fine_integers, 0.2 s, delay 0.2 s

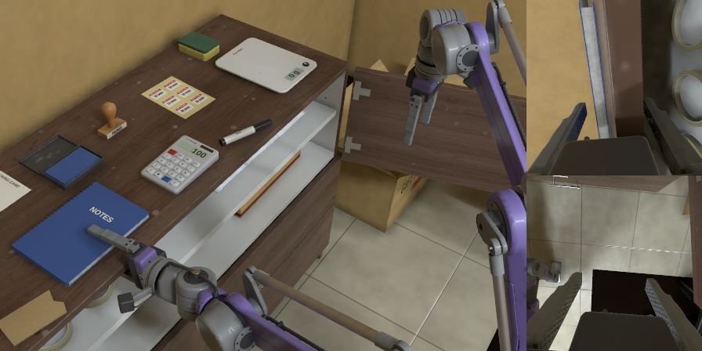R 370 -549 877, 0 0 -100, 0 -100 0, 80. L 733 30 790, 98 0 -18, -18 0 -98, 70. Camera 74 485 1681, 40 -61 -68, -82 -57 3
37011,-54922,87731,31415,-14,-1,8000,73269,2963,79031,-13382,13403,-11233,7000

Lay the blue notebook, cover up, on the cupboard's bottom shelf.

37011,-54921,87719,31416,-13,-1,8000,72298,2958,77746,-13384,13398,-11236,7000
